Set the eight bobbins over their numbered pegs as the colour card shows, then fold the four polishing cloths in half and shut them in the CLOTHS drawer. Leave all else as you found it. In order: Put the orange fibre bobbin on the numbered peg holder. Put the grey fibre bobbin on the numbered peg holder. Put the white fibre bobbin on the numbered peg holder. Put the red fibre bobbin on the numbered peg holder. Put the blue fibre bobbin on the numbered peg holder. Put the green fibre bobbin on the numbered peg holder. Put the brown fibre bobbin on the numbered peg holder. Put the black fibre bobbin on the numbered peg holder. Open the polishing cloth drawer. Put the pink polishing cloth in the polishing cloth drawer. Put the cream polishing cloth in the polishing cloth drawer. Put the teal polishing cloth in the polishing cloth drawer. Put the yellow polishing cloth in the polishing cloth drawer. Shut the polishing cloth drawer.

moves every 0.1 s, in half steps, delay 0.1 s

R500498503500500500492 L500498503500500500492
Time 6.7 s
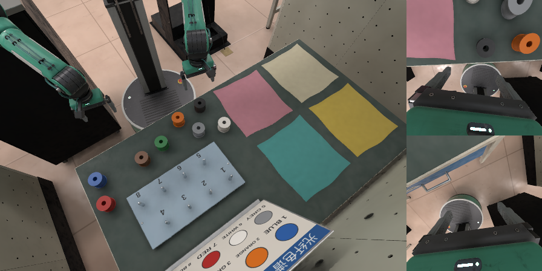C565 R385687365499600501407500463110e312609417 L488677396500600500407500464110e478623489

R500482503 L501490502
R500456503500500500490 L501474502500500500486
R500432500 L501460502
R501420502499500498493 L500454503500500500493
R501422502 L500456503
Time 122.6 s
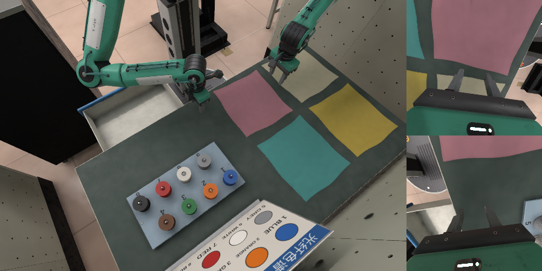C565 R489685375499600501556501417051e399645385 L570680404500600500444500583050e625613479

R594500510e600528495 L500514500
R591498510e592506479 L498514501
R585498508e583494473 L499514498
R573500506e573498483 L499512498
R562500508 L499508498
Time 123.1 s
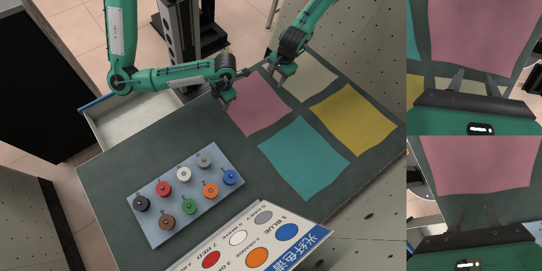C565 R513686376499600500556501417051e423650381 L570684404500600500444500583050e624615479

R545498506 L498506501
R531496504
R515498503 L498500501
hold
hold
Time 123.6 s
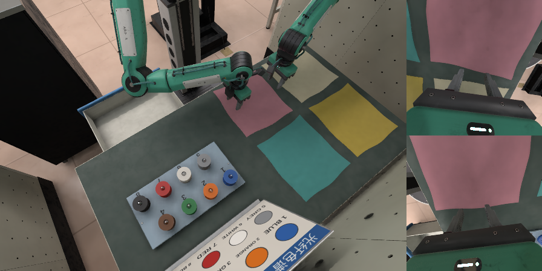C565 R524686377499600501556501417051e434651380 L570686404500600500444500583050e623616479

hold
hold
hold
R497500500
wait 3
R497510500500502500500 L497510502500502500500
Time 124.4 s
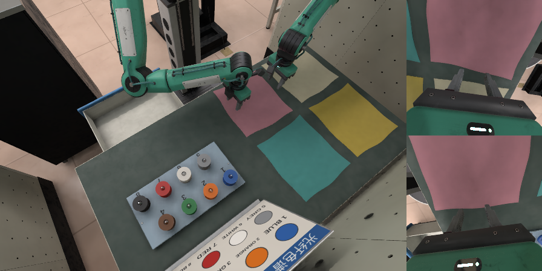C565 R524686377499600500556501417051e434651380 L570686403500600500444500583050e623616479

R495522496499504498500 L497522502500506500500
R494530495499506498500 L496530501500508500500
R494534495499506498500 L494534502500506500500
R495538496 L495536504500506500500
R496538498499504498500 L497534502
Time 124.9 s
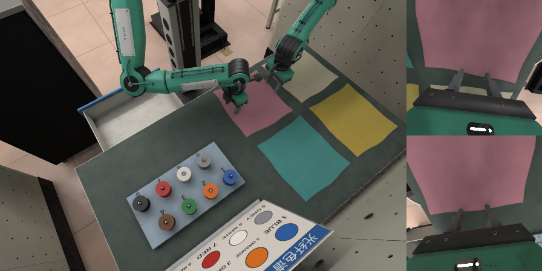C565 R523693376500600500553500415051e432652382 L570693404500600500448500585050e622618479

R497532500 L498530501
R498524501 L498524501
R498512501500500500500 L500512503
hold
R498500501500500500497
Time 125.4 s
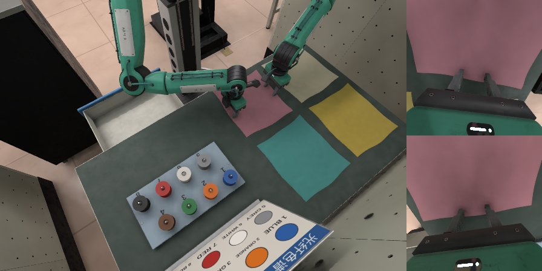C565 R522700376500600500551500414051e430653384 L569699404500600500449500586050e620621479

hold
L500498500
hold
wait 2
R498502501 L498502501
R500504500500500500503 L498506501
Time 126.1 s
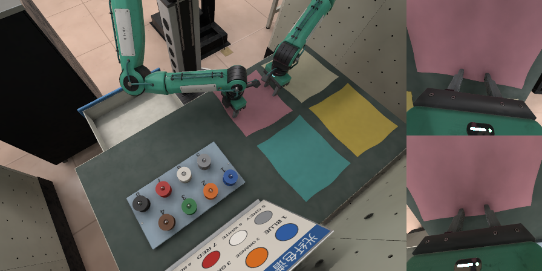C565 R522700376500600500551500414048e430653384 L570699404500600500449500586050e620621479

hold
R498504501500500500497
hold
hold
hold
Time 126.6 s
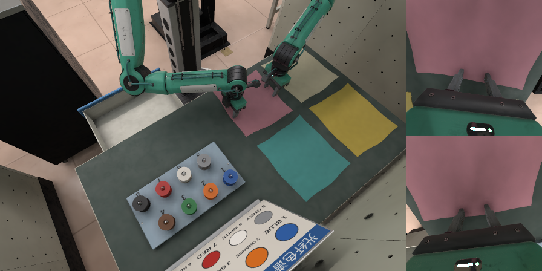C565 R522700376500600500551500414048e431653384 L570699404500600500449500586050e620622479

hold
R498504501499500498496 L498502501500500500493
hold
hold
hold
R498504501500500500494 L498502501500500500494
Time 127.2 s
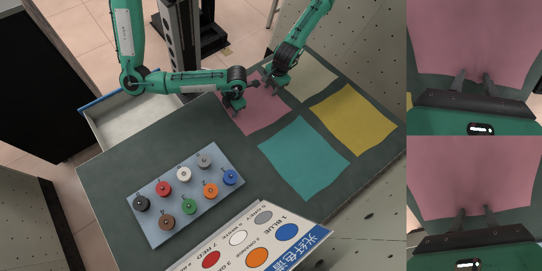C565 R522700376500600500551500414044e431653384 L570699404500600500449500586043e620622479

hold
hold
hold
R498504501500500500494 L498502501500500500494
hold
hold
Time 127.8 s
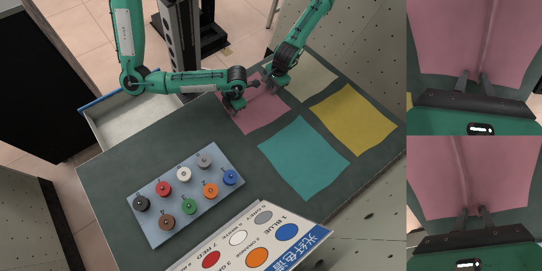C565 R522700376500600500551500414032e431653384 L570699404500600500449500586031e620622478

hold
R498504501500500500493 L498502501500502500494
hold
L500502503500500500500
hold
R498504501499500498494 L498502501500500500494
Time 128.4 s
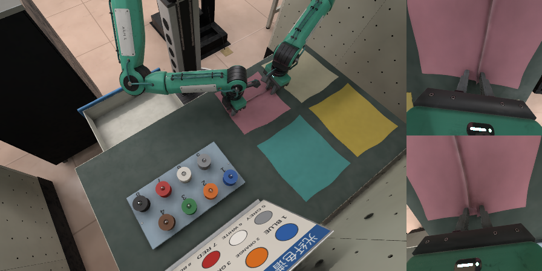C565 R522700376500600500551500414025e431653384 L570699404500600500449500586025e620622478

hold
hold
hold
R498504501500500500494 L500502503500500500494
hold
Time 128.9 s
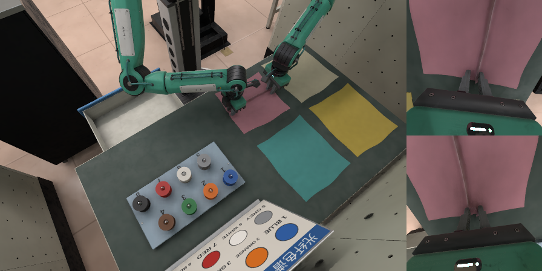C565 R522700376501600500551500414014e430653384 L570699403500600500449500586014e620622478

hold
hold
R498504501498500501495 L498502501500500500495
hold
R498504501500500500497 L500502503500500500497
hold
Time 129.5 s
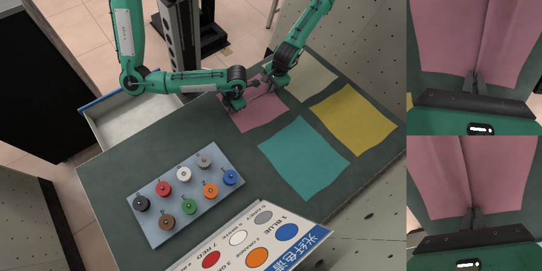C565 R522700376501600499551499414003e431653384 L569699403500600500449500586003e620622478

R497504500501500502497 L500502503500500500497
hold
hold
R498504501500500500504 L500502503500500500504
hold
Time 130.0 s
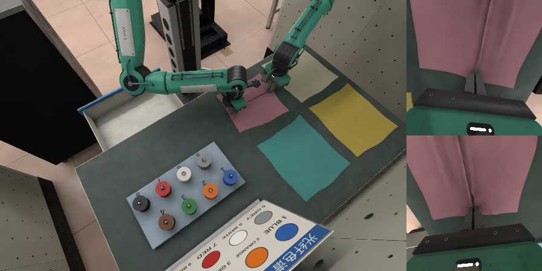C565 R522700376500600500551500414003e431653384 L569699403500600500449500586002e620622479

hold
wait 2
R497496500 L500494503
R497486500 L500484503
R498472501 L498472501
R497462502 L498464501e509480493
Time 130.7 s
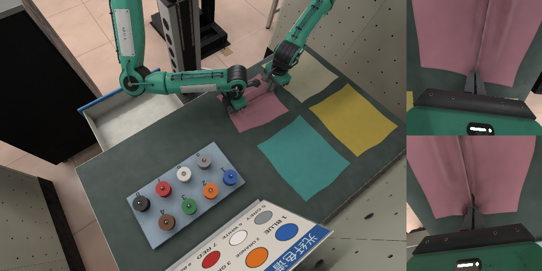C565 R522698375500600500551500414003e431653383 L570698404500600500449500586002e620621479

R497458502 L500458503
R498456501 L500454503
R500454500 L500454503
R498452501 L500454500
R498452501e508480478 L498454501
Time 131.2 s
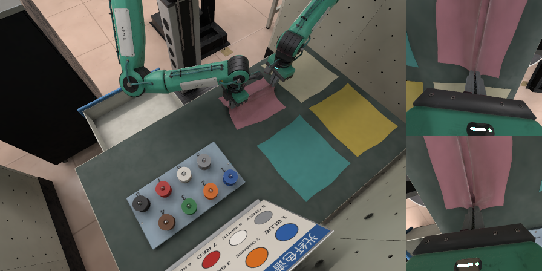C565 R522687375500600500551500414003e432651381 L570687404500600500449500586002e623616479

R498454501e506468465 L500454503
R500454500500498500500e505460458 L498454504500498500500
R500454500e506460455 L498454504
R499454498500496500500e506456455 L498452504502498499500
R499454498e507454457 L496454505502496499500
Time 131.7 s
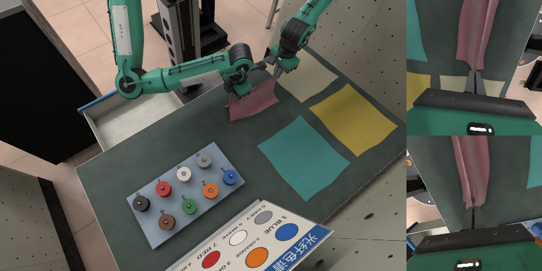C565 R523675375500600500552500415003e433644372 L569675404500600499448500585002e625611478

R500454497500496500500e506452459 L495454504500496500500
R502454499500494500500e508452461 L496456505500496500500
R500458500e507452464 L496460505500496500500
R500462500500496500500e507452467 L496464505500496500500
R500472500e506462475 L498472504
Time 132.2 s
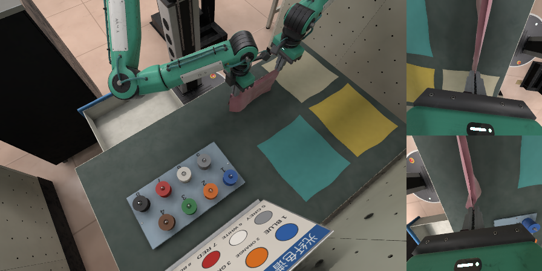C565 R523664374500600500555500417003e434631362 L569664405500600499445500583002e627607478

R500480500500498500500e504472482 L498480504500498500500
Re503484490 L500490503
hold
R498498501 L498498501
hold
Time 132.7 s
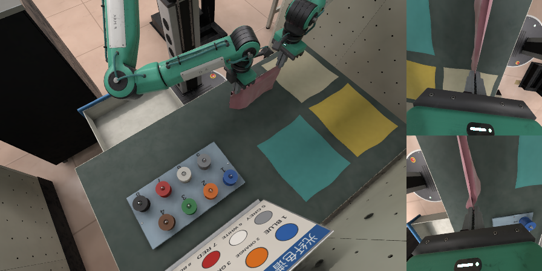C565 R523661374500600500556500417003e434625358 L569661405500600499444500583002e627605478

hold
hold
hold
hold
hold
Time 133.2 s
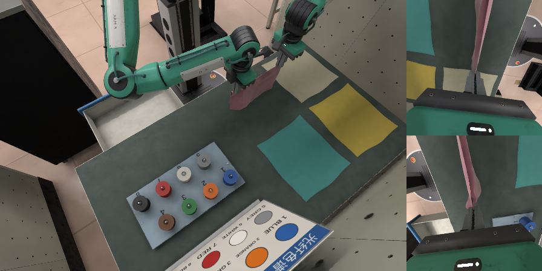C565 R523661374500600500556500417003e434625358 L569661405500600500444500583002e627605477

hold
hold
hold
hold
hold
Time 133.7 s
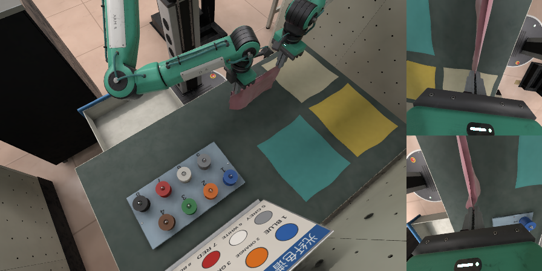C565 R523661374500600500556500417003e434625358 L569661405500600500444500583002e627605477

hold
hold
hold
hold
hold
B499497500
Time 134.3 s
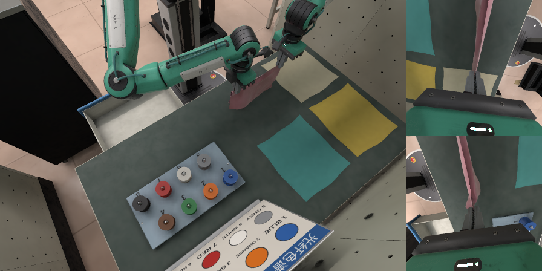C565 R523661374500600500556500417003e434625358 L569661405500600500444500583002e627605477

B497489500
R497498500 B493477500
B490465500
B487454500
B485446500
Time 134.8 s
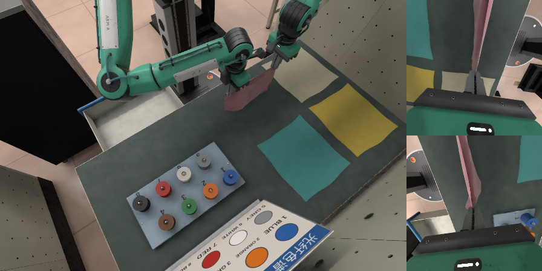C565 R516661372500600500556500417003e426625355 L561661403499600499444500583002e619605475

L498498501502500499500 B483440500
B482437500
B482435500
B482435500
B483438500
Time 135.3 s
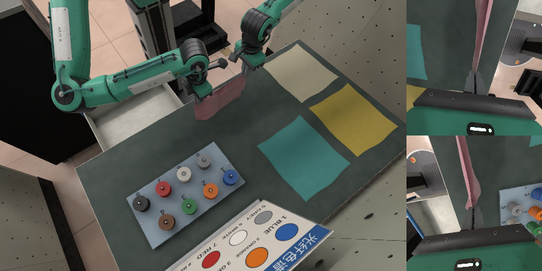C565 R485661362500600500556500417003e395625345 L530661392500600500444500583002e588605465

B484443500
B486451500
B489461500
B492471500
B495483500
